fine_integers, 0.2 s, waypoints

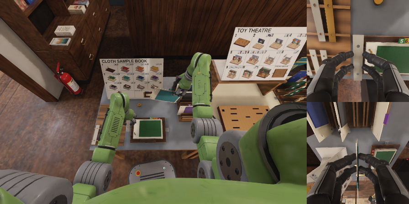R 513 -226 996, 5 31 -95, -99 16 0, 0, tips 18 -8 145, 18 7 146, -18 7 146, -18 -8 146. L 420 91 889, 1 1 -100, -17 -99 -1, 18, tips 18 17 146, 18 -17 146, -18 -17 146, -18 18 146. Base. Head -10 60. Camera 99 -12 1650, 49 -9 -87, -17 -98 0
51292,-22562,99572,-18719,21996,3033,0,1849,-813,14546,1842,731,14582,-1842,719,14568,-1842,-840,14565,42023,9150,88899,-31174,2681,-71,1847,1830,1723,14603,1842,-1724,14617,-1842,-1670,14587,-1842,1781,14593,0,0,0,-1753,10459

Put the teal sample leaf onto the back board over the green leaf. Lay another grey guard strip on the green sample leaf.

49842,-20463,101314,-18533,21781,3316,0,1848,381,13911,1842,-951,13732,-1842,-1107,13633,-1842,981,13632,39923,6543,88350,-31247,2688,7,380,1830,443,14072,1842,246,13784,-1842,202,13782,-1842,-92,13867,-5,9,1,-1753,10458
